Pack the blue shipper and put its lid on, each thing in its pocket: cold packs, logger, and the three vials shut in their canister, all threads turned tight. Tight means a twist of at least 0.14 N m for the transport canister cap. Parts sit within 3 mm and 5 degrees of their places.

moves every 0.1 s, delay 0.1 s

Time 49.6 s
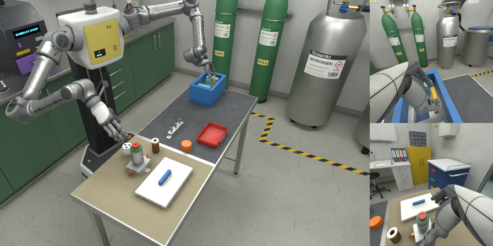C537 R432676470550585519535500406104t509490633i525612635m507613635r489613631e316665488 L548694633545587480457501410019t514476634i517429635m507451567r489454560e509595682

L500503501t501479495
L499505500t501479495
L499505500t501479495
L499505501t501479495
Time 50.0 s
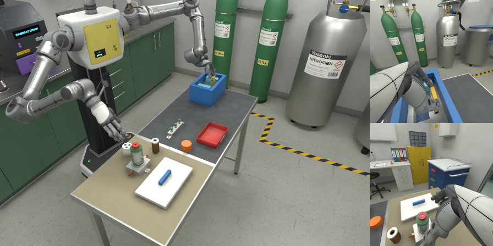C537 R432676470550585519535500406104t509490633i525612635m507613635r489613631e316665488 L548696633544587480457501410019t514476634i517429635m507451567r489454560e509596682

L499505501t501479495
L499499501t501479495
Lt501479495
Lt501479495
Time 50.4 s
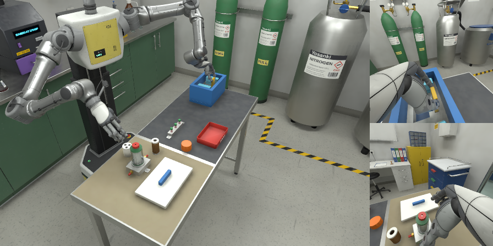C537 R432676470550585519535500406104t509490633i525612635m507613635r489613631e316665488 L548697633544587480457501410019t514476634i517430635m507451567r489454560e509596682

Lt501479495
Lt501479495
Lt501479495
Lt501479495
L499497500t501479495
